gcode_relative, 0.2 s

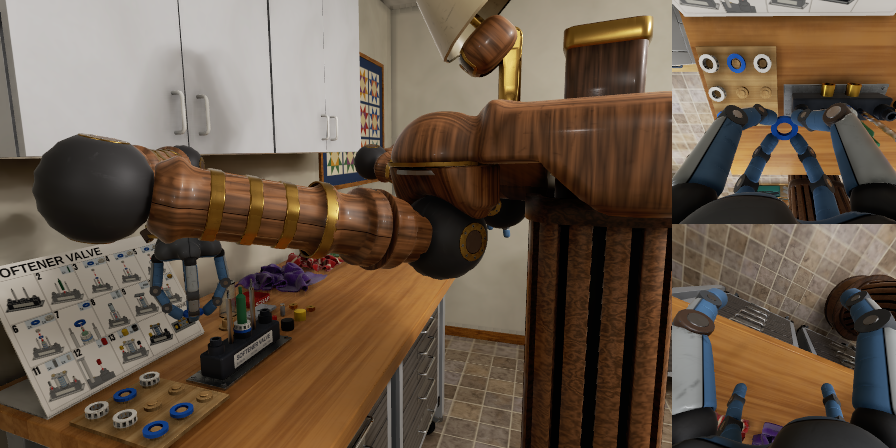R 248 -722 1133, 0 0 -100, 24 97 0, 195, tips 0 -110 179, 109 0 179, 0 109 179, -109 0 179. L 578 281 1113, 0 1 -100, 77 -64 0, 34, tips 0 28 178, 27 0 178, 0 -26 178, -27 0 178. Base. Camera -104 876 1411, 50 -85 -15, -87 -50 -3

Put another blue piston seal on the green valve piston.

T1 G91 G1 X-0.1 Y-0.3 Z-0.2
T2 G91 G1 X-1.8 Y-37.6 Z26.3 A-0.2 B-0.2 C0.0 S19.7
